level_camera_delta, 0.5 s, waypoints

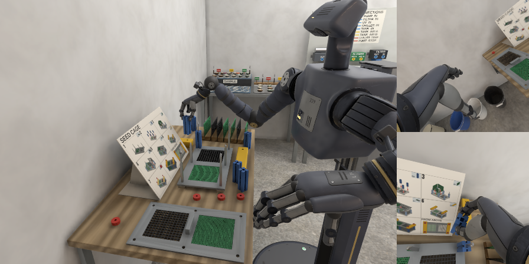R -76 439 1206, -19 94 -29, -84 0 55, 24, tips 15 27 124, 24 66 125, 6 66 125, -10 43 56, -22 41 51. L 147 305 307, -29 95 8, 93 30 -23, 96, tips 15 12 123, 21 -106 124, 4 -106 125, -13 -107 122, -28 -104 102. Base. Camera 647, -1 40 92, 100 3 0

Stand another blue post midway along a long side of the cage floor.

R522478362500458500485t502522493i499491498m500489496r500499500l501499500 L500500500
